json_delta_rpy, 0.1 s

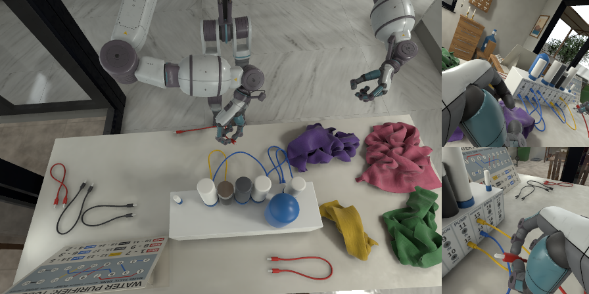R 626 -22 142, 49 12 -86, 24 -97 0, 0, tips 23 49 133, 35 75 135, 9 56 78. L 477 482 190, 8 -90 -43, -98 0 -19, 12, tips 24 -35 133, 26 -81 135, 8 -54 93. Base. Camera 1049 -53 970, -43 -2 -90, 6 100 -5

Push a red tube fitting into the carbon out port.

{"right": {"position": {"x": 17.8, "y": 5.3, "z": -10.2}, "rotation": {"roll": 0.1, "pitch": 0.1, "yaw": -2.7}}}
